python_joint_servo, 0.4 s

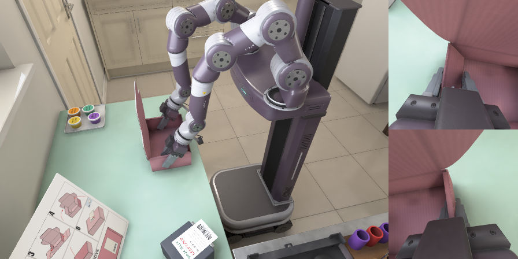R joints -17 57 28 101 15 -40 3, 469 -102 26, 55 0 -83, 0 -100 0, 14. L joints -12 27 80 63 13 -25 -2, 473 121 38, 57 -3 -82, -2 -100 2, 47. Torso joints 758. Base. Camera 475 818 833, -13 -72 -68, -98 20 -3
right.servo_j([-0.295, 1.000, 0.492, 1.759, 0.258, -0.691, 0.051])
right.gripper.move(0.014)
left.servo_j([-0.215, 0.475, 1.397, 1.102, 0.224, -0.443, -0.033])
left.gripper.move(0.047)
torso.move(0.758)
base.move(0.000, 0.000, 0.000)

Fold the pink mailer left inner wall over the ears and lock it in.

right.servo_j([-0.301, 1.044, 0.511, 1.727, 0.257, -0.760, 0.063])
right.gripper.move(0.010)
left.servo_j([-0.200, 0.485, 1.409, 1.098, 0.229, -0.488, -0.055])
left.gripper.move(0.037)
torso.move(0.756)
